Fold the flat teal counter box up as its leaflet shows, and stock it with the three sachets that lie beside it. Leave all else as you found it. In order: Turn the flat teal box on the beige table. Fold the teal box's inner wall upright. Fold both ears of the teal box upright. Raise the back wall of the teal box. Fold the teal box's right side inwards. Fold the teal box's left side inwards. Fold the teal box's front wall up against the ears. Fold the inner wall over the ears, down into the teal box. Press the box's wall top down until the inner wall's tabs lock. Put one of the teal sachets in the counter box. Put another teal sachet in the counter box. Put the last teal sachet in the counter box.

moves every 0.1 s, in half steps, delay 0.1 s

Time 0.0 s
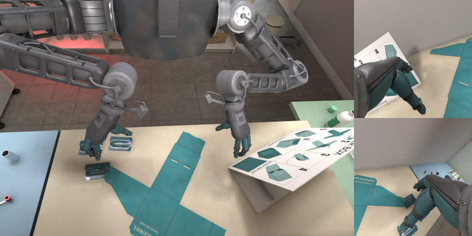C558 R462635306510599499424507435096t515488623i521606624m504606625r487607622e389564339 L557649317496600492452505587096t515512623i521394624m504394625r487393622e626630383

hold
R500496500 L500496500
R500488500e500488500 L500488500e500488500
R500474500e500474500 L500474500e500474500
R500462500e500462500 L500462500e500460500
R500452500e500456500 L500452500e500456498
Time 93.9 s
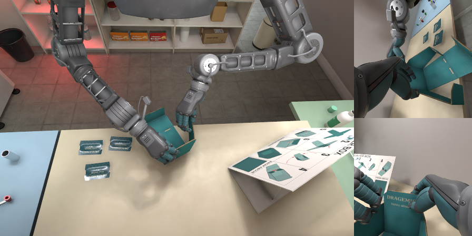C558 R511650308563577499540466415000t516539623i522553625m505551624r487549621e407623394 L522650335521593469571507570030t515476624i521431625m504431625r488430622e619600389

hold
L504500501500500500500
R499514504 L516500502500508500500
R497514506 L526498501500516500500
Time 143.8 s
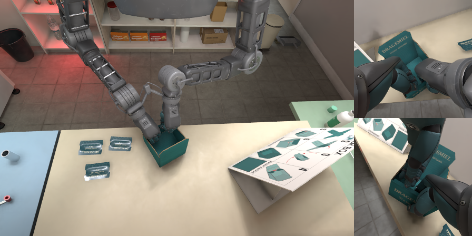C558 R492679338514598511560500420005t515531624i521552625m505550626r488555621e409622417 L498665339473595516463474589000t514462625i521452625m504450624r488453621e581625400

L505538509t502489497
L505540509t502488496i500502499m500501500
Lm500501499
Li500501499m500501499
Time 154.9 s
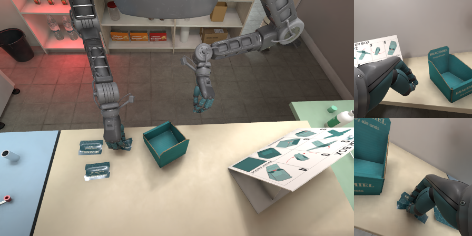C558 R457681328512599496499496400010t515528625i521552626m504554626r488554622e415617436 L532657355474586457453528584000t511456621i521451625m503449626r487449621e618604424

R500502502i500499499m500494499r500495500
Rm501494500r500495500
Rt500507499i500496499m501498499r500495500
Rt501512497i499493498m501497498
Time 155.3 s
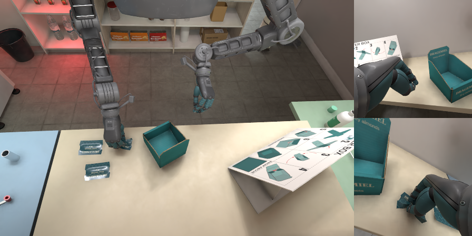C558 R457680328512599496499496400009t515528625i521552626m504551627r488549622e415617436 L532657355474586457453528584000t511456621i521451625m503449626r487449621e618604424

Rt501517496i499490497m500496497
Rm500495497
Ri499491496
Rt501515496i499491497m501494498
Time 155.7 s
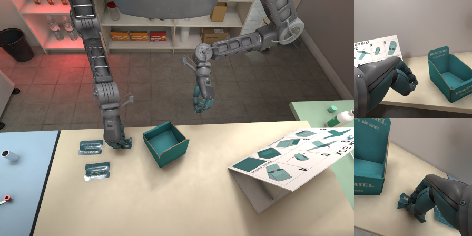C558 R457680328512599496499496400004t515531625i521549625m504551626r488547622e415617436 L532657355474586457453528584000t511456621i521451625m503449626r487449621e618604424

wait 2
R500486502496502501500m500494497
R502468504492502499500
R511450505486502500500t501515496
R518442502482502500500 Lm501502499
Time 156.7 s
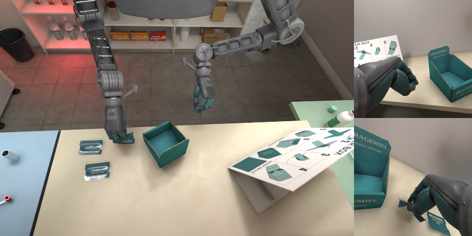C558 R461665328512597480496480402003t516532625i522549625m504550626r488547622e417613443 L532656356474586457453528584000t511456621i521451625m504449626r487449621e618604424

R502500500498500500500
hold
R498500500500500500500
hold
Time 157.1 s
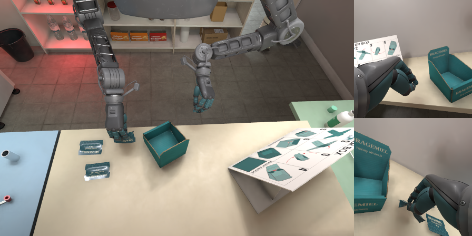C558 R462665328512597479497479402003t516532625i522549625m504550626r488547622e417613443 L532656356474586457453528584000t511456621i521451625m503449626r487449621e618604424

hold
hold
hold
Lm500501499
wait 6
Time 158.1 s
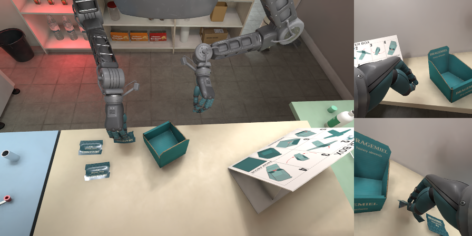C558 R462665328512597479497479402003t515532625i522549625m504550626r488547622e417613443 L532657356474586457453528584000t511456621i521451625m503449626r487449621e618604424

hold
hold
hold
R508488487498484498500
R515474474494468497500
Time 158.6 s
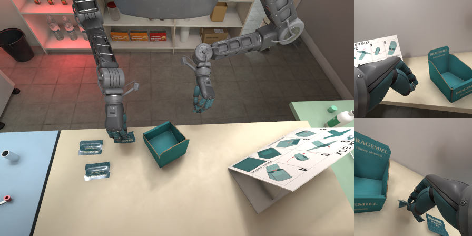C558 R463663326514597479503478402002t516532625i522549625m504550626r488547622e414614442 L532657356474586457453528584000t511456621i521451625m503449626r487449621e618604424

R516466466492460497500
R516468468494460497500
R518470469494460497500 Lm500502499
R518470467493460495500
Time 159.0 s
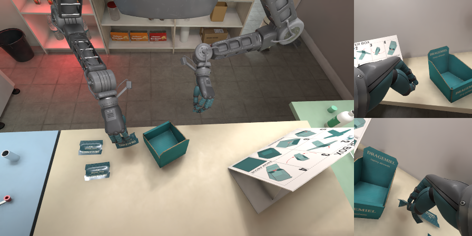C558 R467657320522595479530473409002t516532625i522549625m504549625r488547622e395612425 L532657356474586457453528584000t511456621i521451625m503449626r487449621e618604424

R518470469493460495500
R521472473492462497500m500497499
R530474480494464497500
R545480490496470499500t500514496
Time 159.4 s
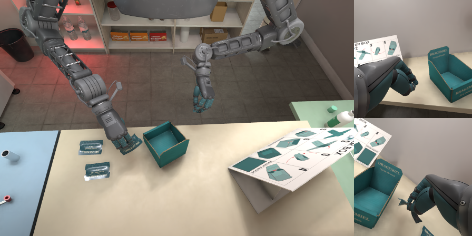C558 R473651315530594481552468421001t517533625i522550625m504547625r488547622e380606406 L532657356474586457453528584000t511456621i521451625m503449626r487449621e618604424

R572486509498482502500
R597496530503494506500
R612500544505500507500m501497499 Lm501502499
R609506545503502510500
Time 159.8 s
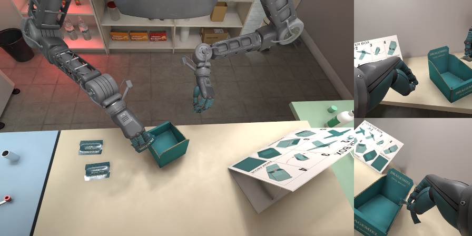C558 R489650320527595484557471423001t517533625i522550625m504547625r488547622e391615403 L532657356474586457453528584000t511456621i521451625m503449626r487449621e618604424

R589530535505502511500
R568558524507502511500i498490496m500497498
R537576507509500509500e543518492
R516580498509500505500e521508487
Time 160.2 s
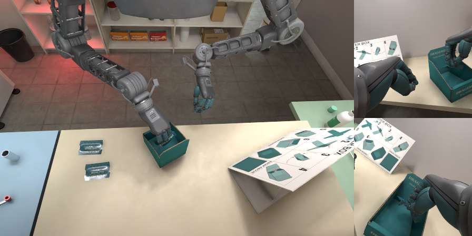C558 R504660326520597488558478422000t517533625i522549625m504547625r488547622e407623405 L532656356474586457453528584000t511456621i521451625m504449626r487449621e618604424

R501574494504500503500
R500564498t500515495
R500554500
R498544500
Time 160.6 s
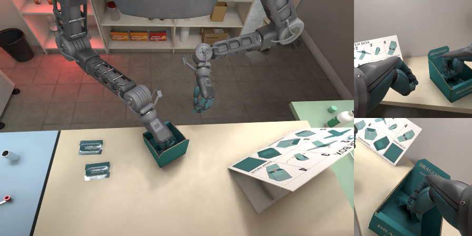C558 R504675325518598490558481421000t517533625i522549625m504547625r488547622e409624404 L532657356474586457453528584000t511456621i521451625m504449626r487449621e618604424

R498526500
hold
Lm500501499
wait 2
R500500500
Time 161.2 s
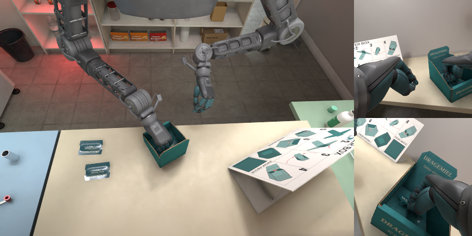C558 R504677325518598490558481421000t516534624i522549625m504548625r488547622e409624404 L532657356474586457453528584000t511456621i521451625m503449626r487449621e618604424

Lm500502499
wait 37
Lt499500500
hold
hold
hold
hold
hold
hold
hold
hold
hold
hold
hold
hold
hold
hold
hold
hold
hold
Rt501512496i498492497m500499499r499502500
Rt500499499i500507501m499513502r499509501
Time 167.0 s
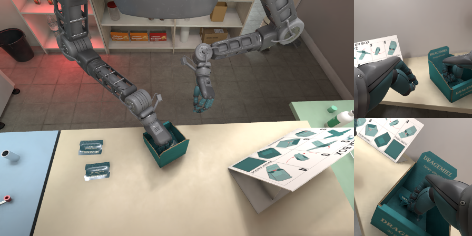C558 R504677325518598490558481421000t515534624i522550625m504547625r488547622e409624404 L532657356474586457453528584000t511456621i521451625m503449626r487449621e618604424

Rt500482500i500527502m500528502r498531502
Rt500474500i500535500m500531501r499532501
Rt500477500i499528498m501520499r501521499
Rt500488500m500514499r502510498
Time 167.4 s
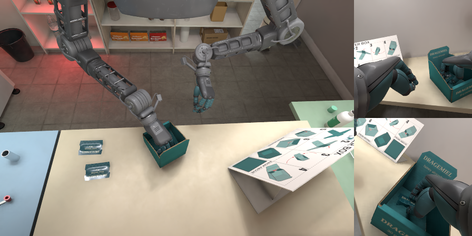C558 R504677325518598490558481421054t515511624i521582626m504579626r486580623e409624404 L532657356474586457453528584000t511456621i521451625m503449626r487449621e618604424

Rr501507498
hold
Rr500503500
hold
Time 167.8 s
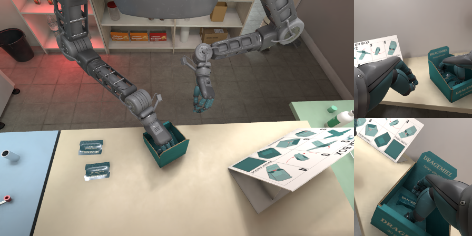C558 R504677325518598490558481421065t515507624i521586626m504586626r487587622e409624404 L532657356474586457453528584000t511456621i521451625m503449626r487449621e618604424

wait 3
R500498500
R500494500
R500490500
R500486500
R502474498
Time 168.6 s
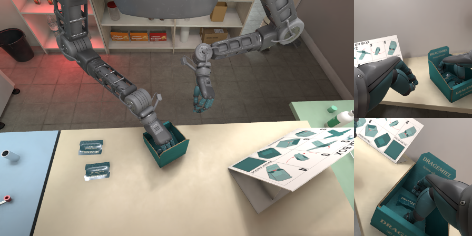C558 R504676325518598490558481421065t515507624i521586626m504586626r487587622e409624404 L532657356474586457453528584000t511456621i521451625m503449626r487449621e618604424

R501462496502500502500
R503452496
R502448498
R498442502498500498500
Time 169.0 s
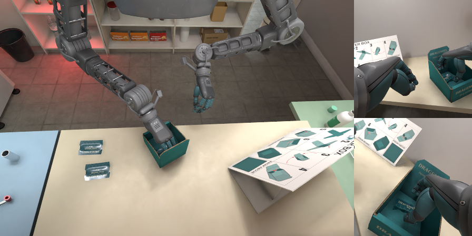C558 R504668325518598491559482421065t515507624i521586626m504586626r487587622e409624403 L532657355474586457453528584000t511456621i521451625m503449626r487449621e618604424

R488438503495500495500
R466436500493500491500
R442442491493500491500
R418462476493502491500
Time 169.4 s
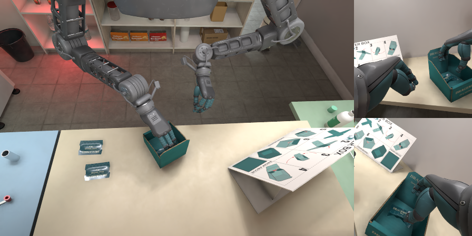C558 R500655325522597487558476422065t515507624i521586626m504586626r487587622e401620404 L532657356474586457453528584000t511456621i521451625m503449626r487449621e618604424

R407482465495502491500
R402490462497502490500
R407496464497506492500
R415512466497520494500
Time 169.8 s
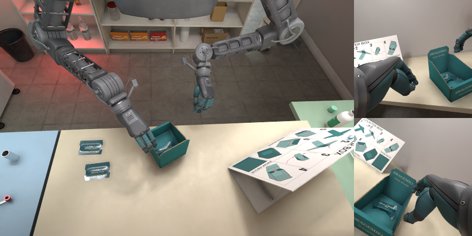C558 R479651317528594483554470421065t515507624i521586626m504586626r487587622e384609403 L531656355474586457453528584000t511456621i521451625m503449626r487449621e618604424

R424528469498532498500
R428534473498538500500
R428534471496538501500
R426534469496538501500
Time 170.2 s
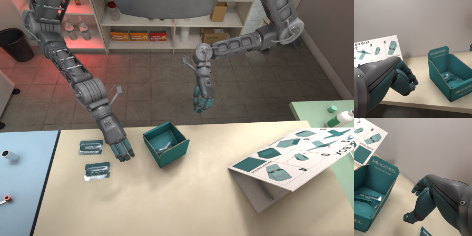C558 R464656310525594475533468411065t515507624i521586626m504586626r487587622e387611414 L532657356474586457453528584000t511456621i521451625m503449626r487449621e618604424

R426536471498538502500
R430536473502534502500
R436540472510526503500
R440544469523512505500
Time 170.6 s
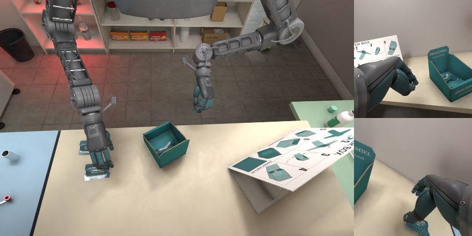C558 R451663305518594472514469406065t515507624i521586626m504586626r487587622e395615420 L532657356474586457453528584000t511456621i521451625m503449626r487449621e618604424

R446544469529502506500
R457536475527496507500
R472526485521498503500
R487514496
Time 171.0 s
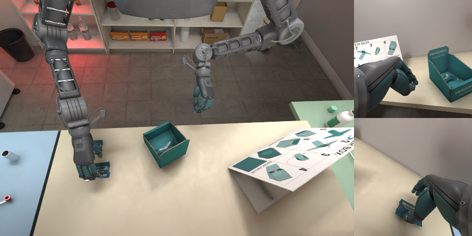C558 R441672300514598489513487402065t515507624i521586626m504586626r487587622e388612407 L531657355474586456453528584000t511456621i521451625m503449626r487449621e618604424

R496504499
Lt499501500
hold
hold
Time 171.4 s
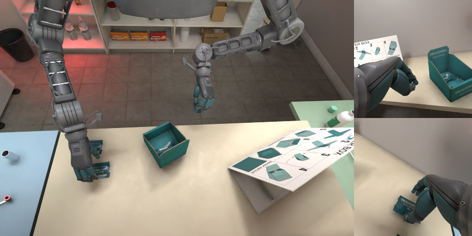C558 R439673300514599491513490401065t515507624i521586626m504586626r487587622e387612407 L532657356474586457453528584000t511457620i521451625m503449626r487449621e618604424

R502512500508498501500t500504500i500498500m500496500r500497500
R502526500514498502500t500505500i500496500m500495500r500495500
R502532498510498503500t500505500m500495500r500495500
R500530500t500504500i500496500m500495500r500495500
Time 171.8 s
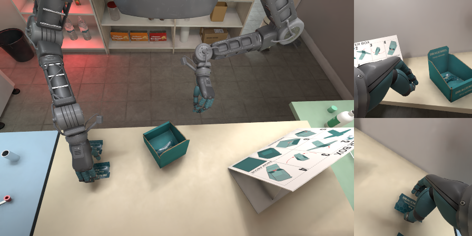C558 R440677299513599498514496401056t515511624i521583626m504582626r487582622e388612403 L532656355474586456453528584000t511457620i521451625m503449626r487449621e618604424

R501526504502500500500t500504500i500496500m500495500r500495500
R500518500t500504500i500496500m500494500r500495500
R500510498t500504500i501495500m500494500r500495500
Rt500504500i501495500m500494500r500495500
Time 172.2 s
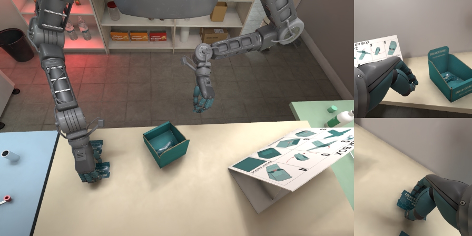C558 R440681300513599499514497401046t515516624i521578626m504575626r487576622e389613403 L532657355474586457453528584000t511457620i521451625m503449626r487449621e618604424

Rt500504500i500494500m500494500r500494500 Lt499500501
Rt500504500i500494500m500494500r500494500
Rt500504500i500494500m500494500r500494500
Rt499504500i500494500m500494500r500494500
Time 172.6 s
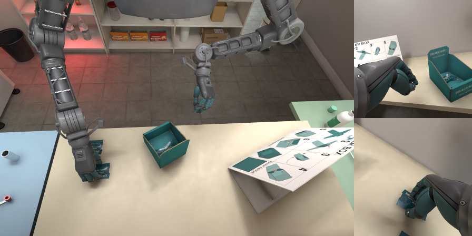C558 R440681300513599499514497401032t516521625i521569626m504566626r487568622e389613403 L532657356474586457453528584000t511456621i521451625m503448626r487449621e618604424

Rt499505500i500494500m500494500r500494500
Rt500505500i500494500m500494500r500494500
Rt500506500i500493500m500494500r500494500
R500500500t500506500i500493500m500494500r500494500 Lt499501500
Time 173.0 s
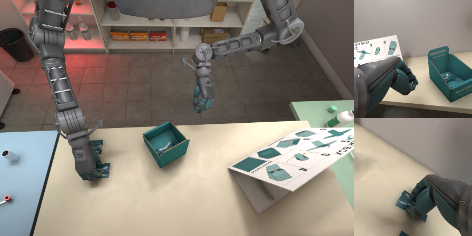C558 R440681300513599499514497401021t515526625i521562626m504560626r487561622e389613403 L532657356474586457453528584000t511456621i521451625m503448626r487449621e618604424

Rt500506499i500493499m500493499r500494500
Rt500506499i500493499m500493499r500494500
Rt500506500i500493500m500493500r500494499
Rm500494500r500494499
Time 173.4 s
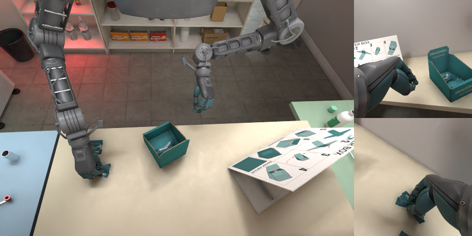C558 R440681300513599499514497401010t516530625i521556626m503554626r487553622e389613403 L532657356474586457453528584000t511457621i521451625m503448626r487449621e618604424

R500500502t499507500i500493499m501493499r500494500
Rt500506498i499495498m501496498
Rt500512497i499492497m501494497
Rt500517495i499491496m500492496
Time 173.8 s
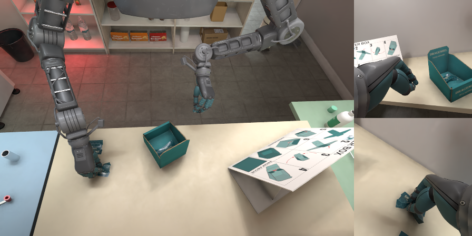C558 R440681300513599499514497401005t516531625i521549625m504552627r487547622e389613403 L532657356474586457453528584000t511457621i521451625m503448626r487449621e618604424

Rt500519494i499492497
hold
Rt501519495m502492497
hold
hold
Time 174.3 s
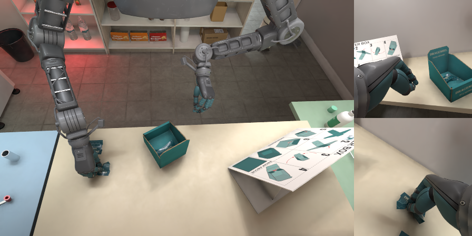C558 R440681300513599499514497401003t516531625i520548625m504551627r487547622e389613403 L532657356474586457453528584000t511457621i521451625m503448626r487449621e618604424

hold
R502484502494500499500
R504466503490500499500
R515448508486502498500
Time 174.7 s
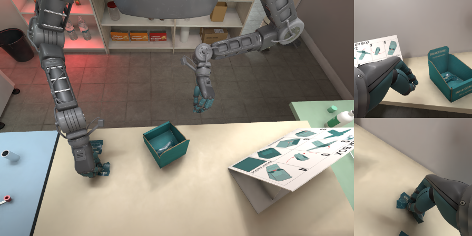C558 R440677300513599495514493401003t516532625i520548625m505551627r487547622e388613405 L532657356474586457453528584000t511457621i521451625m503448626r487449621e618604424

R526440511481502496500i500492497m500492496
R532442514481502496500
R528452515484502498500t501518494
R517470508t501519494
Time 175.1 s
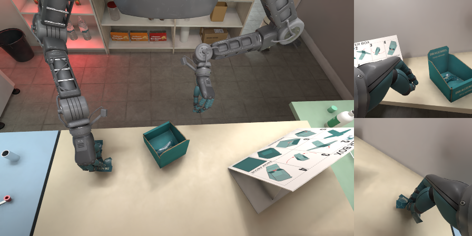C558 R445667302515598484512482402002t516532625i521548625m504550627r487547622e391614413 L532657356474586457453528584000t511457621i521451625m503448626r487449621e618604424

hold
hold
hold
hold
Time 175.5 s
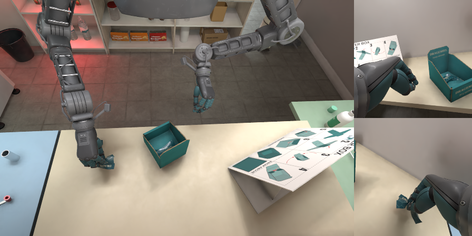C558 R446665302515597482512480403002t516532625i521548625m504550627r487547622e392614414 L532657356474586457453528584000t511457621i521451625m503448626r487449621e618604424

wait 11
R521486509496486499500
R544472517494472497500e462474485
R559464523491464495500e452468474
R563462522491462493500e453468466
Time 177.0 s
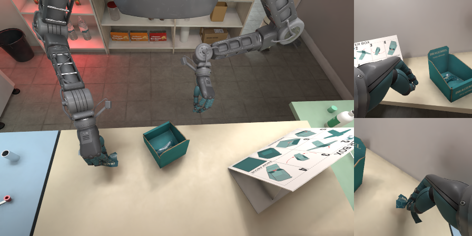C558 R452661305518596481523477406002t516532625i521548625m504550627r487547622e386610411 L532657356474586457453528584000t511457621i521451625m503448626r487449621e618604424

R568462524491462493500e455468461
R568460524491462495500e460468455
R568466526493462495500e470472451
R572472527496466497500
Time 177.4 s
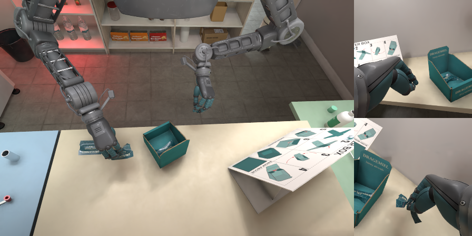C558 R468652310528594481549469419002t517533625i522549625m504550627r487547622e378604403 L532657356474586457453528584000t511457621i521451625m503448626r487449621e618604424

R585484534500478502500
R602492541507492509500
R613498546510500513500
R609504545510502515500
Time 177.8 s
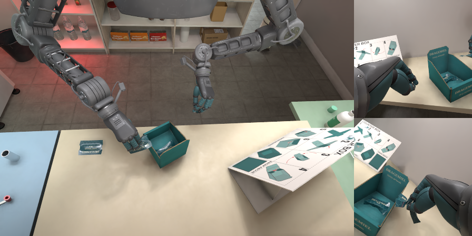C558 R484650318526595486558473423002t517533625i522549625m504549627r487547622e390614400 L532657356474586457453528584000t511457621i521451625m503448626r487449621e618604424

R596520540510500515500
R579542534512500515500
R549566522511500511500
R519582510511500509500
